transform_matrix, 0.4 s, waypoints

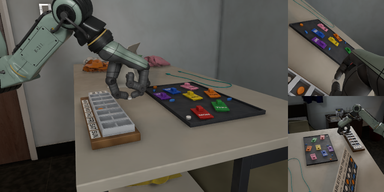R 528 -197 55, 1 0 -100, 99 13 1, 0, tips 22 41 129, 25 68 131, 8 54 76, -13 52 68. Base. Camera 448 -745 230, 20 94 -29, 98 -22 -3
matrix: -0.127 0.992 0.010 0.528 0.992 0.127 0.002 -0.197 0.000 0.011 -1.000 0.055; gripper: 0.000; thumb: 0.022 0.041 0.129; index: 0.025 0.068 0.131; middle: 0.008 0.054 0.076; ring: -0.013 0.052 0.068
base: 0.000 0.000 0.000

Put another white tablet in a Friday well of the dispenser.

matrix: -0.129 0.992 0.002 0.486 0.992 0.129 0.004 -0.224 0.004 0.003 -1.000 0.038; thumb: 0.022 0.048 0.126; index: 0.026 0.062 0.128
base: 0.000 0.000 -0.001
